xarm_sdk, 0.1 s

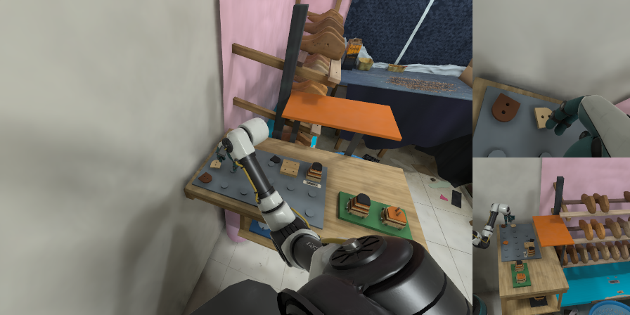R 514 -286 106, -1 0 -100, 98 19 -1, 59, tips 15 10 125, 23 84 125, 6 84 125, -10 40 66, -21 39 60. Base. Head -31 44. Camera 62 -47 624, 62 -38 -69, -52 -85 0
arm.set_servo_cartesian([513.7, -286.1, 105.8, -179.7, -0.2, 100.7])
arm.set_gripper_position(524)
arm.move_thumb(14.7, 9.8, 124.5)
arm.move_index(23.5, 83.9, 125.3)
arm.move_middle(6.3, 84.2, 125.2)
arm.move_ring(-9.5, 39.8, 66.1)
arm.move_little(-21.4, 39.4, 59.6)
base.move(0.0, 0.0, 0.0)
head.move(-31.5, 43.5)

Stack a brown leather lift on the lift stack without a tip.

arm.set_servo_cartesian([513.5, -286.2, 105.9, -179.8, -0.2, 100.7])
arm.move_thumb(14.7, 10.1, 124.5)
arm.move_index(23.5, 84.0, 125.3)
arm.move_middle(6.3, 84.3, 125.2)
arm.move_ring(-9.6, 40.0, 65.5)
arm.move_little(-20.9, 39.3, 58.9)
base.move(0.0, 0.0, 4.4)
